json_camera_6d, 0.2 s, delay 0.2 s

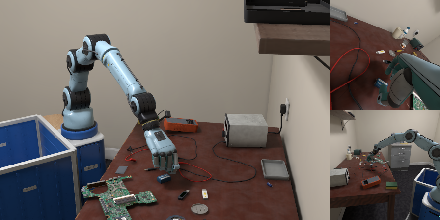R 3 225 1452, 0 94 35, 56 29 -77, 21, tips 20 29 128, 20 83 129, 8 52 89, -12 48 79, -26 47 71. Camera 769, 0 -93 -36
{"arm": {"position": [0.003, 0.225, 1.452], "rotation": [0.829, -0.196, 0.525, 0.560, 0.293, -0.775], "gripper": 0.021, "thumb": [0.020, 0.029, 0.128], "index": [0.020, 0.083, 0.129], "middle": [0.008, 0.052, 0.089], "ring": [-0.012, 0.048, 0.079], "little": [-0.026, 0.047, 0.071]}}

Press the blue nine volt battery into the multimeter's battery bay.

{"arm": {"position": [0.004, 0.228, 1.453], "rotation": [0.828, -0.196, 0.525, 0.560, 0.294, -0.774], "gripper": 0.021, "thumb": [0.020, 0.029, 0.128], "index": [0.020, 0.083, 0.129], "middle": [0.008, 0.052, 0.088], "ring": [-0.011, 0.048, 0.079], "little": [-0.026, 0.047, 0.071]}}
